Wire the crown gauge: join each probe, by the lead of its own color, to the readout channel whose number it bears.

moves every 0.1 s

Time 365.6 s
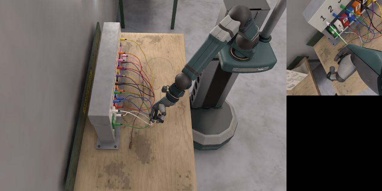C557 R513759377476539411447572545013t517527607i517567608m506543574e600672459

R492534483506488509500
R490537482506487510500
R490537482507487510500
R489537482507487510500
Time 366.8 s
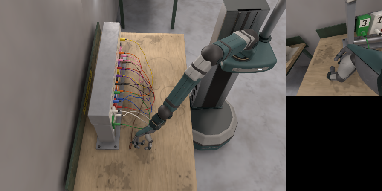C557 R496809365497563422406524523013t517527607i517567608m506543574e578713443

R481530534510494512500
R484523535509495511500
R487518532508496509500
R490512524506497507500
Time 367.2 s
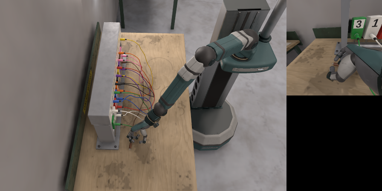C557 R490819378493571430402508518013t517527607i517567608m506543574e573719447

R493508517504498505500
R496505511503499503500
R497503508
R498501504501500501500
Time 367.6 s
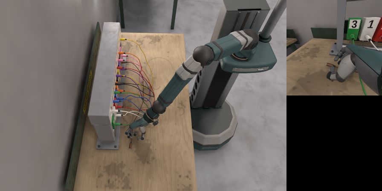C557 R487822385490574434401501515013t517527607i517567608m506543574e571720449

hold
R501500500
Rm501501500
hold
hold
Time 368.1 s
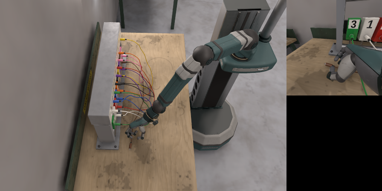C557 R487823385490575434401500515013t517527607i517567608m507544574e571720449

R489511492
R479522485501499500500m499500500
R482527487
R491523493t500505500i501494500
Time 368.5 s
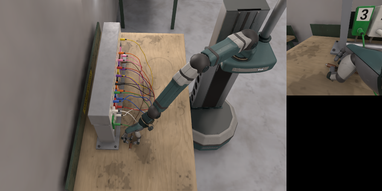C557 R481831380491576435401500514013t517527607i517567608m506544574e569733448

R497516498
R499511500i501494500
R499507500i500494499
Rt500501500i500494500
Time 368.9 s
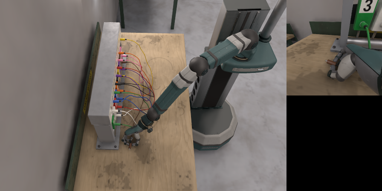C557 R480835380490575435401500514004t518532607i518559608m506544574e569739448

R500502500t500497500i501494500
Rt500500499i501498499
R501503500t500504498i501495497m500500498
Rt500508497i501494496m500500497
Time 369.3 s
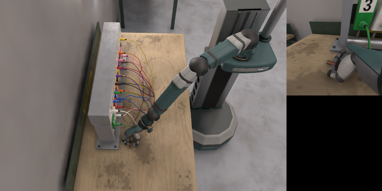C557 R480835380490575435401500514003t518532606i519557608m506544573e569739448

hold
Ri501493497m500500497
Rt500506497m500500497
Rm500500497
